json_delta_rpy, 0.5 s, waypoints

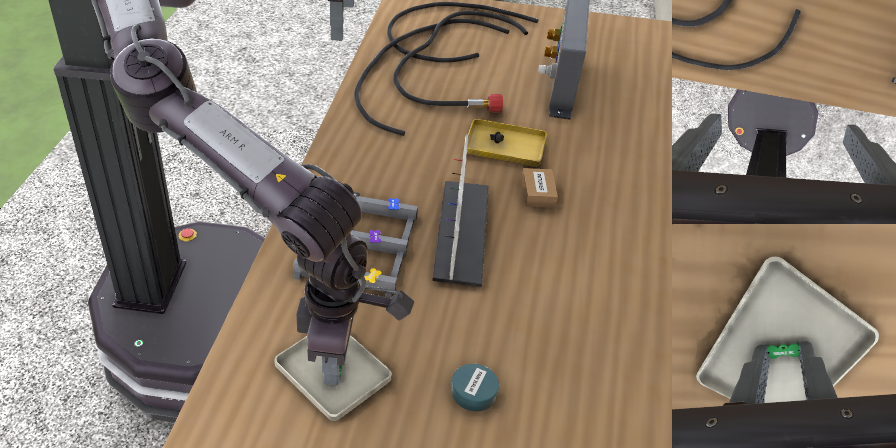R 456 -616 16, 0 0 -100, 1 -100 0, 27. L 374 -34 229, 0 0 -100, 0 -100 0, 110. Camera 577 -1288 892, -13 73 -67, 99 17 0

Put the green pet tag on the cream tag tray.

{"right": {"position": {"x": -0.2, "y": -0.1, "z": -0.4}, "rotation": {"roll": 0.5, "pitch": -0.2, "yaw": 0.0}, "grip": 0.39}, "left": {"position": {"x": 0.5, "y": 0.1, "z": -0.5}}}
